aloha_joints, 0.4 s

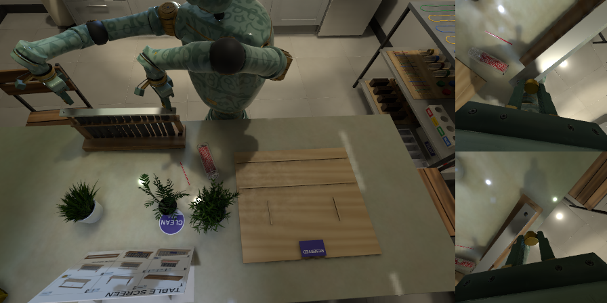R joints 88 50 -59 70 129 -140 -106, 566 -418 284, 1 1 -100, -7 -100 -1, 26. L joints 136 -4 -112 100 148 -75 89, 362 -73 288, 0 1 -100, -34 -94 0, 26. Torso joints 301. Base. Camera 754 454 1013, -41 -24 -88, -54 84 2
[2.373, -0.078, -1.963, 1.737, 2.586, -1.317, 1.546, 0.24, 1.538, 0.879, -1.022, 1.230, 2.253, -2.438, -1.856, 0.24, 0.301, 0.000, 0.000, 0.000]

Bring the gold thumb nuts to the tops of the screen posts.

[2.387, -0.077, -1.956, 1.774, 2.579, -1.297, 1.568, 0.00, 1.547, 0.840, -1.013, 1.165, 2.224, -2.441, -1.887, 0.00, 0.301, 0.000, 0.000, 0.000]
